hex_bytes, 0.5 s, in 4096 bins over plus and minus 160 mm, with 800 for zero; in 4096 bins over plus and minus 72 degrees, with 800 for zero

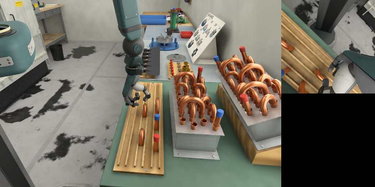R 5 427 601, 60 80 -6, -80 60 7, 14, tips 17 27 106, 17 67 107, 6 44 74. Base. Camera 468, 0 53 85, 100 1 0

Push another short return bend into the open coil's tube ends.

7FB7F9924800800800EF780A83E7FD8017B6801800800800800800800
